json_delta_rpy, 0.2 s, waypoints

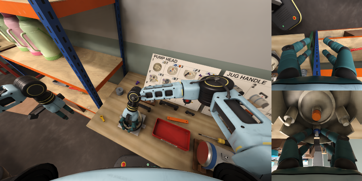R 306 47 46, -41 20 -89, -42 -91 -1, 21, tips 19 -19 131, 19 18 131, -19 16 130, -19 -16 130. L 357 387 126, 0 0 -100, 49 87 0, 32, tips 19 24 131, 19 -24 131, -19 -24 131, -19 24 131. Base. Camera 130 2 598, 64 0 -77, 0 -100 0

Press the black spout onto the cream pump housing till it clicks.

{"right": {"position": {"x": 1.9, "y": -1.1, "z": 1.5}, "thumb": {"thumb_x": 0.0, "thumb_y": -0.4, "thumb_z": -0.1}, "index": {"index_x": 0.0, "index_y": -1.0, "index_z": 0.0}, "middle": {"middle_x": 0.0, "middle_y": 1.8, "middle_z": 0.9}, "ring": {"ring_x": 0.0, "ring_y": -1.6, "ring_z": 0.9}}, "left": {"position": {"x": 0.1, "y": -0.1, "z": -0.2}, "grip": 0.28, "thumb": {"thumb_x": 0.0, "thumb_y": -0.3, "thumb_z": -0.1}, "index": {"index_x": 0.0, "index_y": 0.2, "index_z": -0.1}, "middle": {"middle_x": 0.0, "middle_y": -0.1, "middle_z": -0.1}, "ring": {"ring_x": 0.0, "ring_y": 0.1, "ring_z": -0.1}}, "base": {"forward": 0.1, "left": 0.0, "turn_left": 0.0}}
